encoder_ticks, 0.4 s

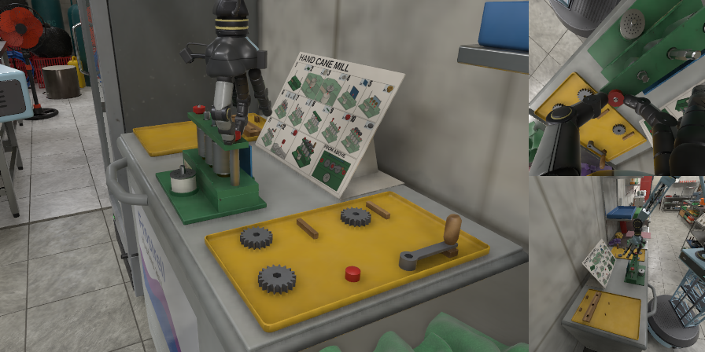R joints 43 26 6 125 -5 29 -59, 470 -310 1038, -1 1 -100, 89 45 0, 24, tips 0 -26 176, 30 122 159, 0 21 177, -30 121 160. Torso joints 630. Base. Camera -67 -924 1286, 65 65 -39, 70 -71 0
2533,2346,2118,3474,1989,2382,1375,24,0,-26,176,30,122,159,0,21,177,-30,121,160,630,0,0,2048

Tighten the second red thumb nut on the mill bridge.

2416,2345,1982,3474,2114,2381,1790,8,0,-1,166,30,108,170,0,-11,162,-30,110,169,630,0,0,2048
